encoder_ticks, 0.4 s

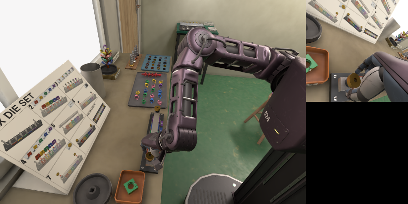R joints 106 -6 -126 96 78 -79 141, 476 51 69, -1 -1 -100, 78 -62 0, 24, tips 12 14 104, 12 64 106, 5 37 60, -8 34 52, -18 33 47. Torso joints 603. Camera 444 370 568, 7 -77 -63, -99 -12 3
3253,1982,612,3136,2932,1147,3652,24,12,14,104,12,64,106,5,37,60,-8,34,52,-18,33,47,603

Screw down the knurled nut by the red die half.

3253,2033,618,3210,2817,1194,3571,12,12,22,104,12,55,106,5,37,62,-8,34,56,-18,33,50,602
